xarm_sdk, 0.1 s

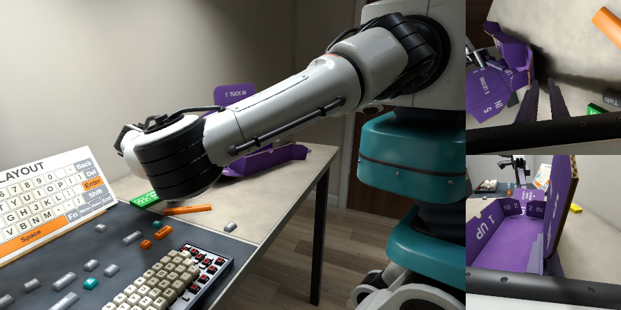R 591 -57 52, 3 95 -30, 99 -6 -9, 3. L 517 240 53, 24 -79 -57, -9 57 -82, 19. Base. Camera -109 683 367, 69 -64 -33, -69 -72 -4
right.set_servo_cartesian([591.2, -57.0, 51.8, -164.2, -71.7, 71.7])
right.set_gripper_position(17)
left.set_servo_cartesian([516.9, 239.7, 52.9, -125.0, 3.7, -166.0])
left.set_gripper_position(126)
base.move(0.0, 0.0, 0.0)

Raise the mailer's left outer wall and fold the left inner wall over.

right.set_servo_cartesian([590.8, -54.7, 44.7, -168.1, -67.3, 75.8])
right.set_gripper_position(0)
left.set_servo_cartesian([512.4, 225.5, 66.6, -123.0, 6.3, -169.8])
left.set_gripper_position(391)
